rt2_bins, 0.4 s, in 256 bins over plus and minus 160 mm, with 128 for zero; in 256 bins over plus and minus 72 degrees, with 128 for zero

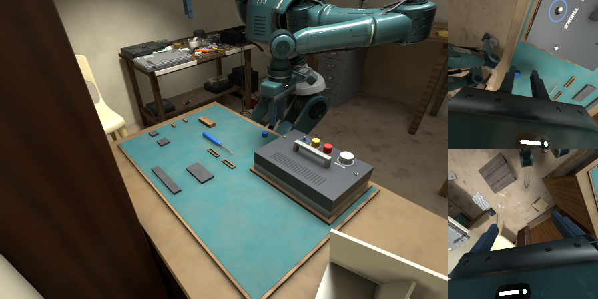R 357 -215 307, 0 0 -100, 0 100 0, 110. L 212 435 96, 1 1 -100, 83 55 1, 32. Base. Camera 501 1058 477, -16 -80 -58, -97 24 -6

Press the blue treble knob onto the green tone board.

0 128 128 128 128 128 128 0 138 100 100 128 129 114 182 128 128 128
